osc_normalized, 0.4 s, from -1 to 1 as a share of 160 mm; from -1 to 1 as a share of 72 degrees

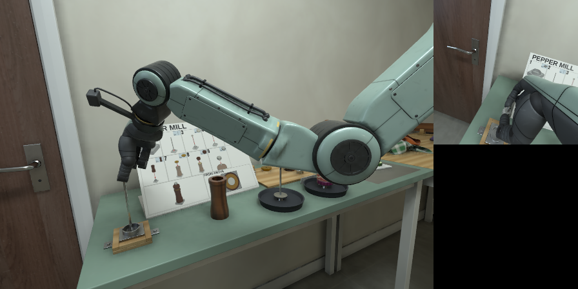R 813 136 160, 25 24 -94, 68 -74 0, 7, tips 23 37 128, 24 73 130, 8 53 78, -13 50 69. Base. Camera 404 488 325, 40 -90 -19, -92 -39 -6

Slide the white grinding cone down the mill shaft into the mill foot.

[0.009, 0.006, -0.156, 0.077, -0.085, 0.000, 1.00, 0.000, 0.000, 0.000, 0.000, 0.000, 0.000, 0.000, 0.000, 0.000, 0.000, 0.000, 0.000, 0.000, 0.000, 0.000]
